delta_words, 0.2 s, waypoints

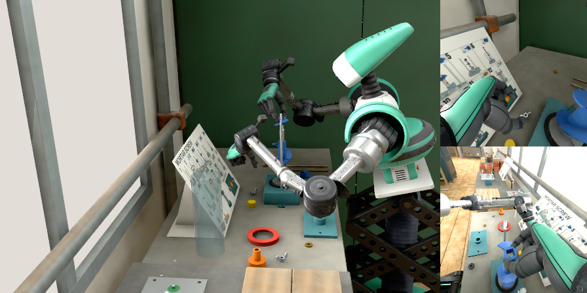R 195 490 1753, 38 86 -33, -66 0 -75, 15, tips 15 26 125, 15 66 126, 6 45 64, -10 42 57, -22 41 52. L 73 646 1719, 38 84 38, 69 2 -72, 26, tips 15 -18 125, 15 -75 126, 6 -43 74, -10 -40 66, -21 -39 60. Base. Camera 795, -2 32 95, 100 5 0

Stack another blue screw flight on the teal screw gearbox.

R left 1 down 4 cw 1 close 14t501508498i501493498m500500500r500500500l500500500 L right 0 close 1t500501500i500500500m500500500r500500500l500500500 B500500500
